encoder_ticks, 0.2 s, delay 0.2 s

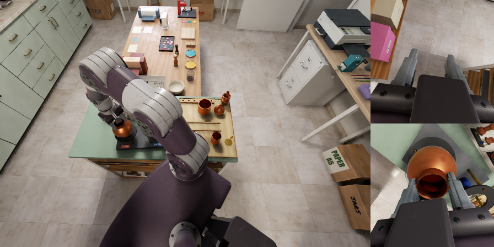R joints 0 34 28 83 0 35 1, 489 -191 190, 0 0 -100, -2 -100 0, 53. L joints 35 3 48 126 -1 -42 1, 355 393 244, 58 40 -71, 58 -82 1, 52. Torso joints 838. Base. Head -55 60. Camera -19 -55 877, 28 -41 -86, -82 -57 0
2051,2435,2366,2996,2046,2443,2057,53,2447,2077,2599,3483,2042,1574,2056,52,838,0,0,2048,1417,2728

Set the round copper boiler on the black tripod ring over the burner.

2051,2455,2375,2987,2046,2423,2057,43,2448,2077,2599,3483,2042,1574,2056,52,838,0,0,2048,1417,2728
